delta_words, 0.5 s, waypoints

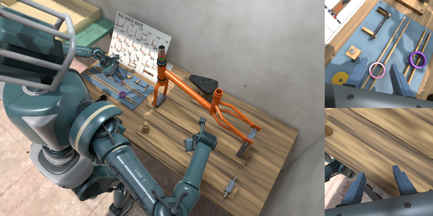R 140 907 436, -5 93 36, 99 0 14, 54. L -246 1051 953, 55 82 -17, -30 0 -96, 45. Base. Camera 1106, 0 82 57, 100 0 0

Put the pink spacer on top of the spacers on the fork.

R right 0 L down 22 near 2 B500500500
